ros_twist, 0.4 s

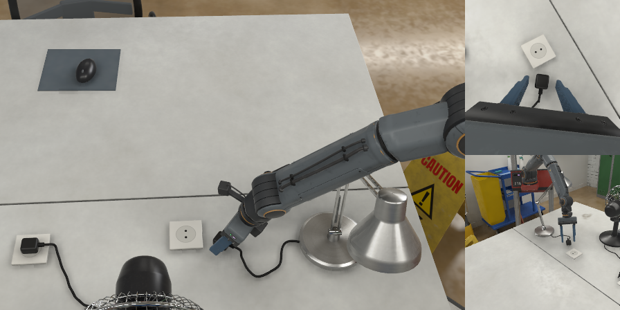R 724 372 48, 39 6 -92, 14 -99 -1, 72. Camera 239 978 1261, 40 -51 -76, -76 -65 4

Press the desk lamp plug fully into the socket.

twist: {linear: {x: 0.001, y: 0.001, z: -0.011}, angular: {x: 0.00, y: 0.00, z: 0.00}}
gripper: {position: 0.032}
